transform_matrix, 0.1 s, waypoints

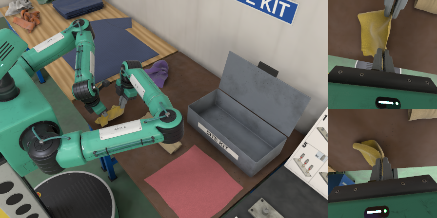R 457 -40 93, -31 11 -94, -2 -99 -11, 5. L 364 -36 95, 32 10 -94, -1 -99 -11, 4. Base. Camera 48 -903 1012, 42 56 -71, 78 -62 -2
right matrix: 0.949 -0.020 -0.314 0.457 0.016 -0.994 0.112 -0.040 -0.314 -0.112 -0.943 0.093; gripper: 0.005
left matrix: 0.948 -0.011 0.317 0.364 -0.046 -0.994 0.103 -0.036 0.314 -0.112 -0.943 0.095; gripper: 0.004
base: 0.000 0.000 0.000

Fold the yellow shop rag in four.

right matrix: 0.949 -0.021 -0.315 0.451 0.049 -0.976 0.212 -0.088 -0.312 -0.217 -0.925 0.073; gripper: 0.006
left matrix: 0.949 -0.010 0.315 0.358 -0.077 -0.977 0.201 -0.085 0.306 -0.215 -0.928 0.074; gripper: 0.006
